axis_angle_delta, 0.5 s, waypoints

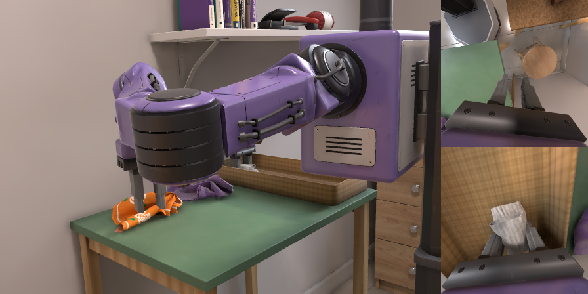R 587 -312 797, 0 0 -100, 12 99 0, 43. L 349 334 928, 0 0 -100, 45 89 0, 30. Base. Camera -240 883 1185, 59 -78 -20, -80 -60 -5

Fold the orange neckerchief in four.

right position: -0.8 0.9 8.2; rotation: 0.28 0.09 0.96 1.5; gripper: 5.6
left position: 0.8 -0.5 -0.3; rotation: -0.01 0.01 -1.00 2.3
